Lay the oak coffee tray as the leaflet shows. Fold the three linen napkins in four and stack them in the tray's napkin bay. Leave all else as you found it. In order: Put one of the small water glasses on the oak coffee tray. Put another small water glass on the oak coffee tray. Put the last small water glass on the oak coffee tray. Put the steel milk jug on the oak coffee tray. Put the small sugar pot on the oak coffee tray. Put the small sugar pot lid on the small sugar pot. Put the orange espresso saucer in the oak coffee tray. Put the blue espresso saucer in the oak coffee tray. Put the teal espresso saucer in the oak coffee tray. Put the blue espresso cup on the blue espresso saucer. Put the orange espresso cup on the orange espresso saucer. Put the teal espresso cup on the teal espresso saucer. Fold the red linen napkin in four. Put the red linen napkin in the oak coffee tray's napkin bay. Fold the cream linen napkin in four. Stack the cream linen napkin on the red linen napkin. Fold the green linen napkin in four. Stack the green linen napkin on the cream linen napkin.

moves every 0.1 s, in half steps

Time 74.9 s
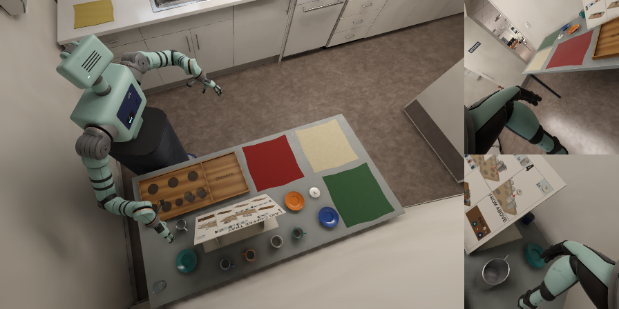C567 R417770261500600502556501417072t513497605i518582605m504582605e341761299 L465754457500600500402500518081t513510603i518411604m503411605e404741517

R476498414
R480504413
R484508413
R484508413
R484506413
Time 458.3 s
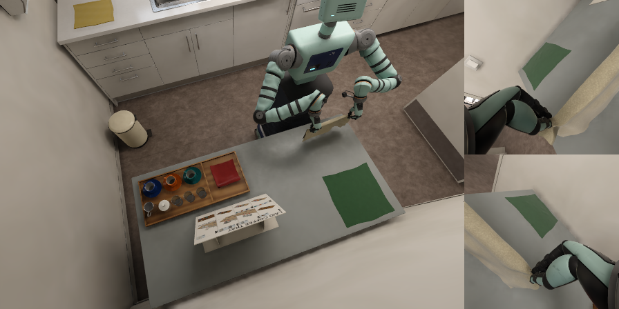C567 R609765400496599514531514406000t513530605i518541605m503540605e535747411 L667765419495599514468486594000t511468604i518460605m502461605e726742465

hold
hold
hold
hold
hold
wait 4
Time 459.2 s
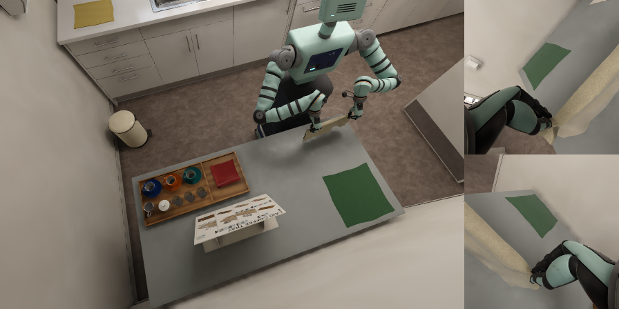C567 R609765400496599514531514406000t513530605i518541605m503540605e535747411 L667765419495599514468486594000t511468604i518460605m502461605e726742465

R500502498 L500502498
R501508494502500502500 L503508494502500500500
R504514491504498503500 L504514491504500501500
R505518487506498503500 L504518489506500503500
R505522485506500503500 L507522485506500503500
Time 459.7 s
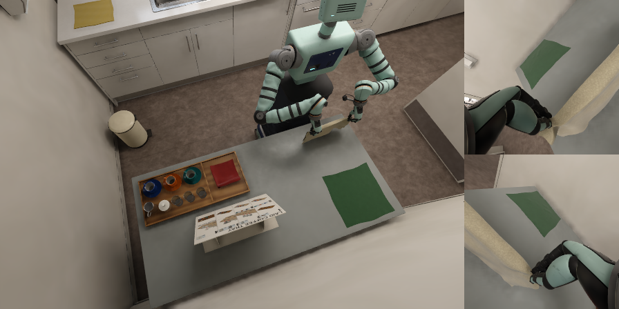C567 R610769397494598517532518407000t513530605i518541605m503540605e536749412 L668769416494598517468482593000t511468604i518459605m502461605e724746466

R506522481506500503500 L510522481506500501500
R506520477506500501500 L510520480506500501500
R507520475506500501500 L508518477506500503500e485522503
R507520475506500503500 L508518477506502503500
R508518477506500503500 L509520475506502501500
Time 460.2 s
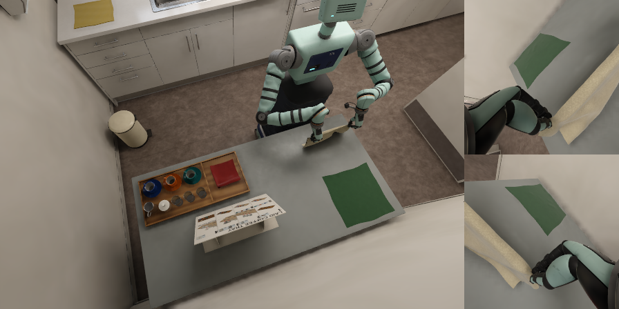C567 R612776390491597524531525408000t513530605i518541605m503540605e540753414 L670775410492597524469475592000t511468604i518460605m502460605e721751467

R509516475506500501500e518510503 L509518475506500501500
R507518475508500501500e520510504 L511518476506500503500
R507520475506500503500 L511518476506500503500
R509518475506500503500 L509518475506500501500
R507518475506500501500 L509518475506500501500
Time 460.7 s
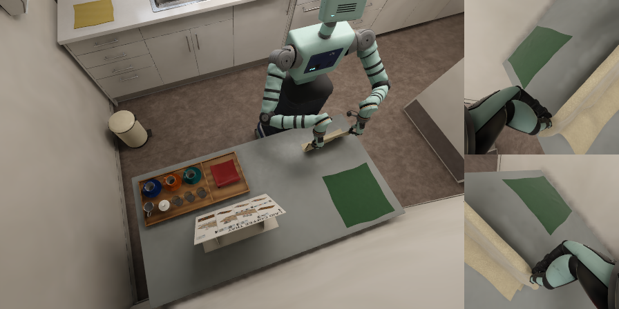C567 R615781383489595531530533410000t513530605i518541605m503540605e545754414 L673781402490595531470468590000t511468604i518460605m502460605e718752465

R506520477506500501500 L508518477506500503500
R506520477506500503500 L508520479506500503500
R506522479506500503500 L508522479506500501500
R508524481504500501500 L508524479506500501500
R506524481504500501500 L508524481504500501500
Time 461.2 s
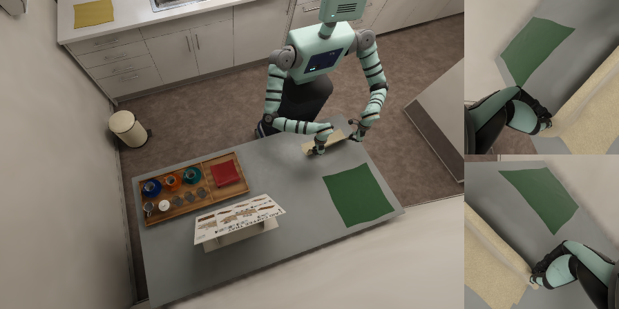C567 R617789377487592536530538413000t513529605i518541605m503540605e549755413 L675788396488592537471461587000t512468604i518460605m502460605e714753462

R506522479506500503500 L508522481504500501500
R506522479504500503500 L508522481506500501500
R506524481504500501500 L508524481506500503500
R506524481506500501500 L508524479504500503500
R506522479504500503500 L508522479504500501500
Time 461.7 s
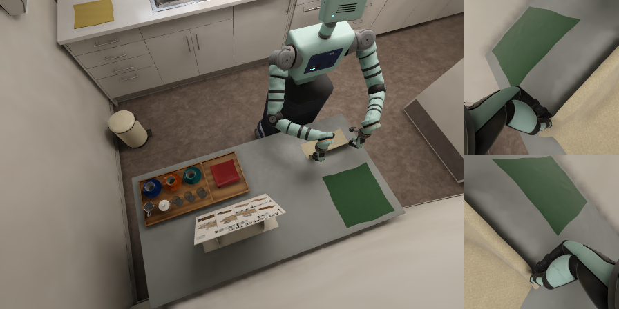C567 R619796371485590542529544415000t513530605i518541605m503540605e555754412 L677796390486590542471456585000t512468604i518460605m502460605e710753459

R506522479504500503500 L508522481504500501500
R506520479504500501500 L508520479504500501500
R506516477502500500500 L508516477
R506510477t503526487 L508510479500500500500
R506506481 L508504481
